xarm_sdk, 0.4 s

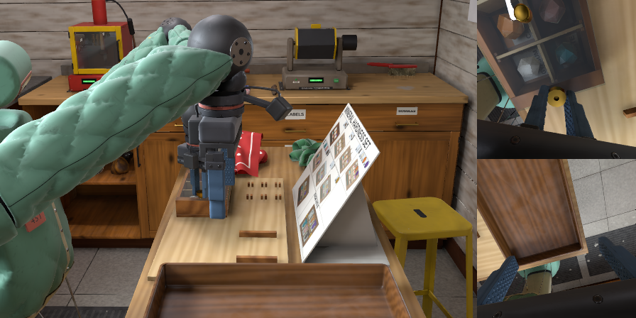R 631 -378 315, 0 0 -100, 0 -100 0, 110. L 499 169 81, 0 0 -100, 87 -49 0, 22. Camera 730 -1106 628, -10 94 -34, 100 10 -1
right.set_servo_cartesian([631.0, -378.2, 314.9, 180.0, 0.1, 0.0])
right.set_gripper_position(850)
left.set_servo_cartesian([499.4, 169.0, 80.7, -179.9, -0.1, 60.3])
left.set_gripper_position(174)

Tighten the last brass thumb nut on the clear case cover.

right.set_servo_cartesian([631.2, -377.9, 315.0, 179.9, 0.1, 0.0])
left.set_servo_cartesian([499.9, 168.9, 80.5, -179.8, 0.0, 7.6])
left.set_gripper_position(127)
